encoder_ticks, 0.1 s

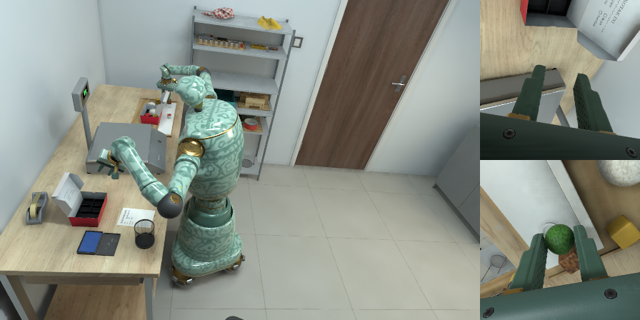R joints -31 106 25 67 -98 91 -127, 454 -645 81, 0 -1 -100, 99 -11 0, 29. L joints 113 95 -74 133 -110 92 -67, 432 358 233, 52 -21 -83, 85 22 47, 31. Torso joints 220. Base. Camera -100 1343 1157, -1 -80 -60, -98 -10 15
1695,3253,2336,2808,929,3081,609,29,3339,3133,1201,3562,791,3092,1280,31,220,0,0,2048

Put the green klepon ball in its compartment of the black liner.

1668,3322,2360,2816,969,3085,654,29,3339,3133,1201,3562,791,3092,1280,31,220,0,0,2048
